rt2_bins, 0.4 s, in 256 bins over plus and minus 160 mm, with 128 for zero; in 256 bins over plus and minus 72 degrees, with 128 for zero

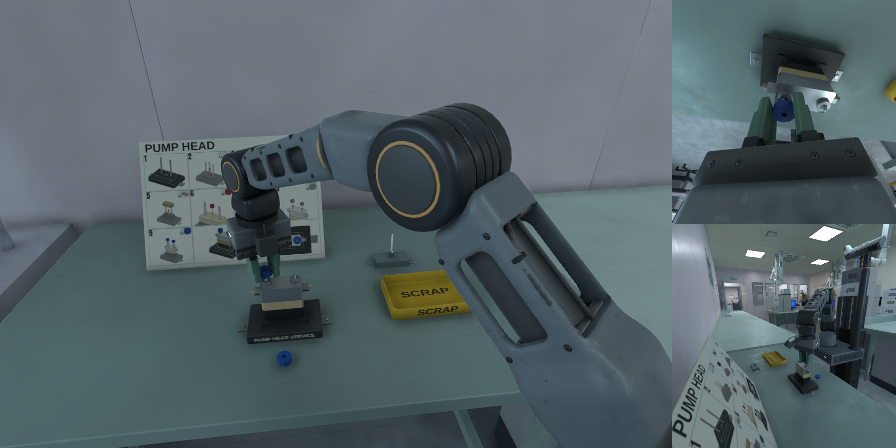R 482 363 136, 0 1 -100, 42 -91 -1, 24. Base. Camera -86 253 544, 87 -3 -49, -5 -100 -2

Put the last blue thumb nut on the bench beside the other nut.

0 125 125 133 128 128 99 255 128 128 128
